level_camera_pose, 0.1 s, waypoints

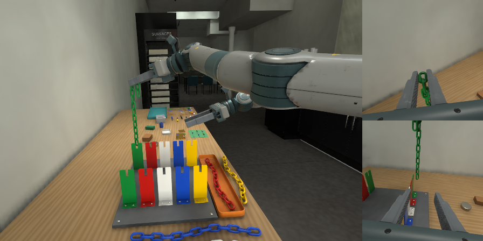R 24 242 840, -94 32 -8, -7 5 100, 56. L -180 58 783, -88 32 36, 38 1 93, 20. Camera 437, -1 27 96, 100 3 0
R506561460406532492493505600056 L455514446412532536538501593020

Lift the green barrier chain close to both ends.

R506561460406532492493504600056 L456514444413533536538501592013
